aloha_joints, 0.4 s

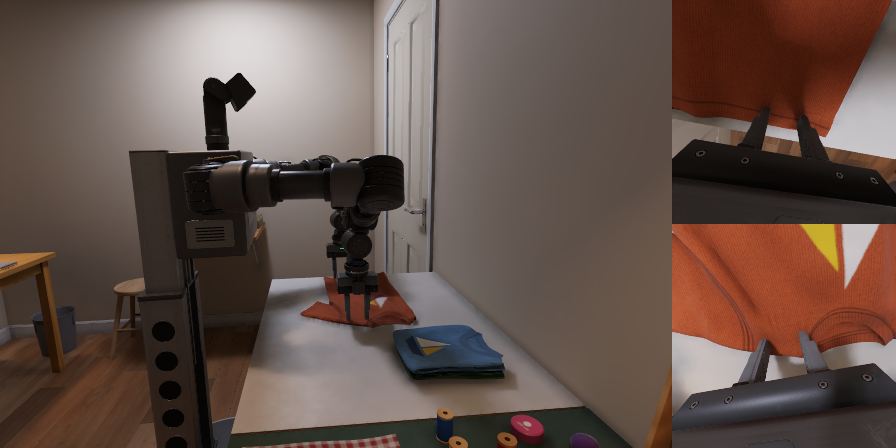R joints 93 19 -117 117 -66 -9 -82, 423 -149 22, 0 0 -100, 100 -5 0, 41. L joints 94 31 -119 117 -64 -9 -99, 434 221 22, 0 0 -100, -100 5 0, 39. Torso joints 717. Base. Camera 240 -1125 468, 13 98 -18, 99 -13 -2
[1.642, 0.534, -2.077, 2.051, -1.119, -0.150, -1.729, 0.35, 1.624, 0.334, -2.042, 2.037, -1.144, -0.154, -1.431, 0.38, 0.717, 0.000, 0.000, 0.000]

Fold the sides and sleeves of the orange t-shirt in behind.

[1.632, 0.533, -2.080, 2.045, -1.115, -0.158, -1.734, 0.35, 1.614, 0.333, -2.045, 2.030, -1.140, -0.163, -1.437, 0.35, 0.717, 0.000, 0.000, 0.000]
